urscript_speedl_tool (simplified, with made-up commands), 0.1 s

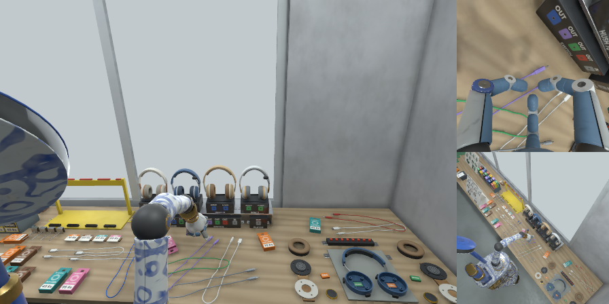R -148 720 919, 19 89 40, 97 -23 6, 20, tips 0 -18 133, 16 9 132, -16 9 132. Base. Camera 784, -1 33 94, 100 4 0

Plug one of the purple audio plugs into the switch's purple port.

speedl(in_tool([0.000, 0.000, 0.000, 0.00, 0.00, 0.00]), a=5)
rq_move(219)
set_thumb([0.000, 0.000, 0.000])
set_index([0.000, 0.000, 0.000])
set_middle([0.000, 0.000, 0.000])
set_base([0.000, 0.000, 0.00])
